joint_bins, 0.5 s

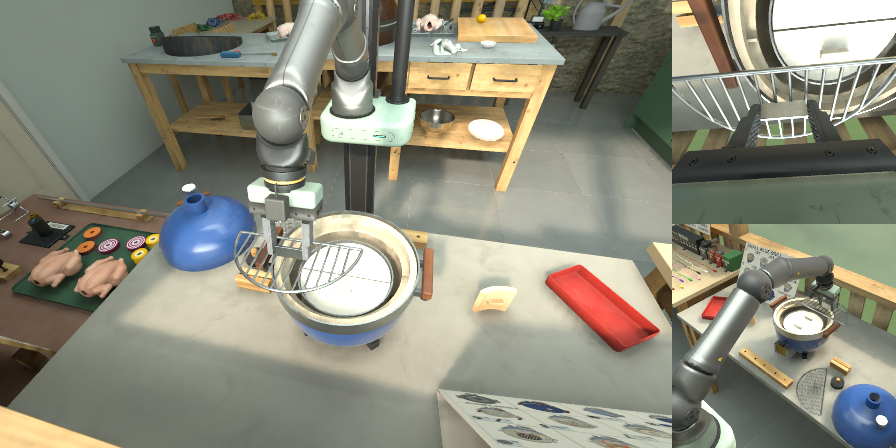R joints -7 54 -7 55 6 56 0, 779 45 249, 26 1 -96, -1 100 0, 54. Torso joints 582. Base. Camera 1109 231 644, -70 -21 -68, -25 97 -4

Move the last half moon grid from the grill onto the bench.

165 137 134 112 132 136 93 101 128 128 128 128
